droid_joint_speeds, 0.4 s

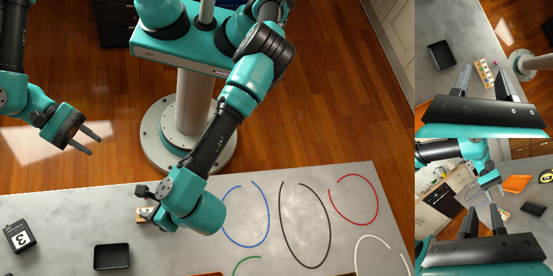R joints 3 39 84 72 64 74, 688 -125 246, 26 95 -16, 92 -30 -27, 26. L joints -10 59 55 21 73 81, 759 46 132, -15 -62 -77, -97 23 1, 48. Camera 1050 151 1046, -50 -2 -87, -23 97 11

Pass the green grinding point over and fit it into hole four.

[0.00, 0.00, 0.00, 0.00, 0.00, 0.00, 0.72, 0.01, -0.03, -0.06, -0.01, 0.08, 0.02, 0.46]
